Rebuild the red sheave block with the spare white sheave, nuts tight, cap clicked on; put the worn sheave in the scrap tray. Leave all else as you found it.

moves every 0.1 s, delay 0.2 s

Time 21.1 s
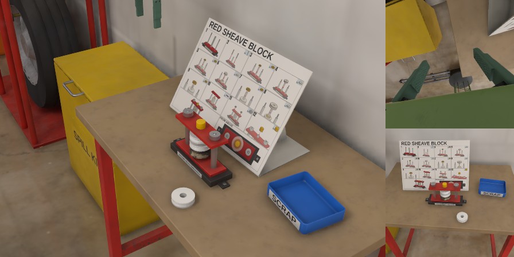C535 R467662634500600500555500416104e380546580

hold
B500496498
B500487493
B500474485
B500462478
B501452472
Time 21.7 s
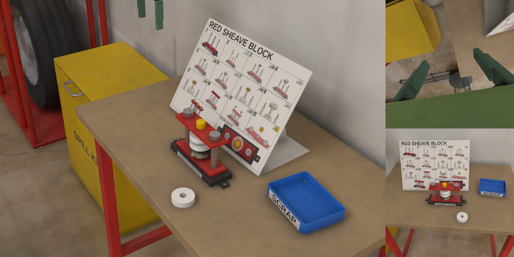C535 R475662622500600500552500415104e384546573

B502445468
B503441466
B505440466
B506442467
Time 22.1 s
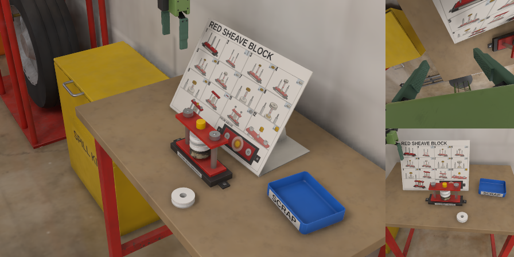C535 R496662586500600500545500411104e403546542

B506448470
B507457474
B507467481
B504479488
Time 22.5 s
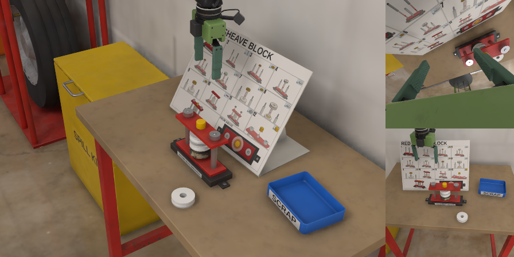C535 R517662546500600500537500407104e420546511

B501491495
hold
hold
hold
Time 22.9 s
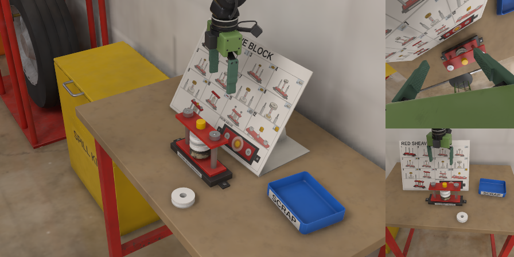C535 R521662537500600500535500406104e424546503

hold
hold
hold
R496501494500505500500
R491503487500510500460
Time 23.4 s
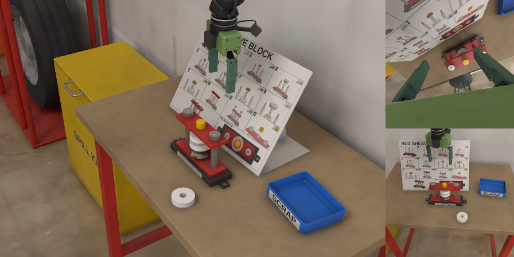C535 R521662537500600500535500406104e424546504

R484510478500517500460
R480518473500522500460
R478522470500525500500
R480522471500524500500
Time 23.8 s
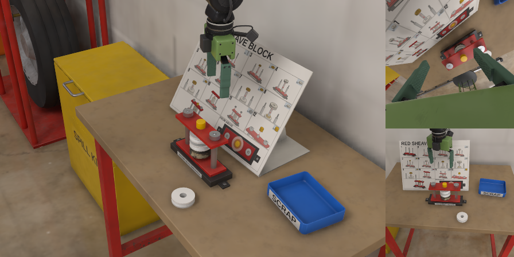C535 R517665530500600500516500401104e422542499

R485520479500519500460
R491516488500513500460
R496508495500506500471
R499502498500502501500
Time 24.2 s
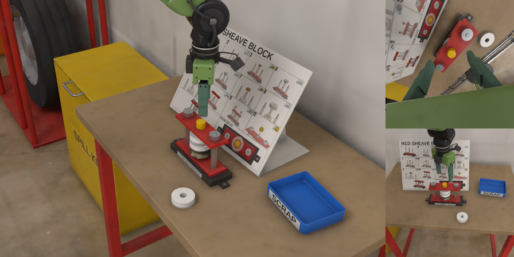C535 R509674520500600500485500401060e421540495

R500500500
hold
hold
hold
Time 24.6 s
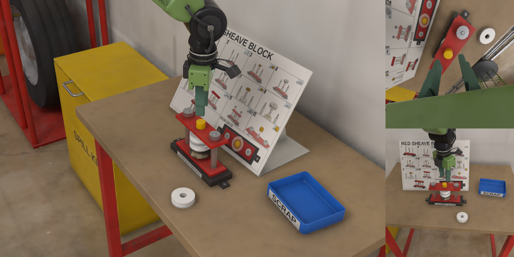C535 R509676519500600500482500402038e421541495

hold
R500509501
R499517503
R500521503
R499519502
R500518501
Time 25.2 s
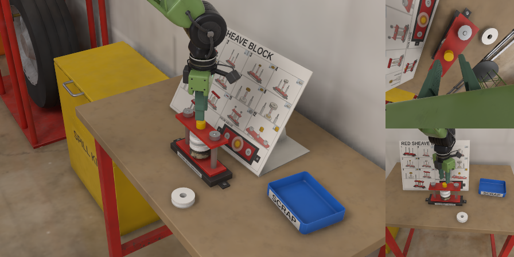C535 R508682520499600500482500402038e424544496

R500517501
R500512500
R500506500
R500502500
